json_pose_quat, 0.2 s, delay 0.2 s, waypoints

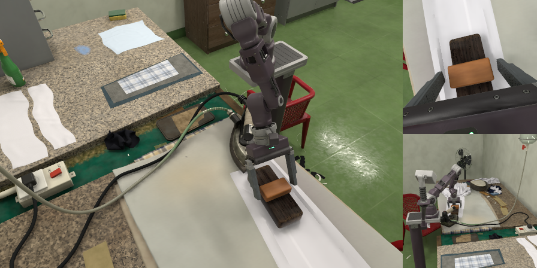R 338 387 60, 9 55 -83, 99 -15 0, 110. Camera 770 707 819, -35 -59 -73, -85 53 -2
{"arm": {"position": [0.338, 0.387, 0.060], "rotation": [0.190, -0.727, -0.622, -0.221], "gripper": 0.110}}

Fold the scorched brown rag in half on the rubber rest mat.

{"arm": {"position": [0.342, 0.374, 0.110], "rotation": [0.190, -0.728, -0.621, -0.222]}}
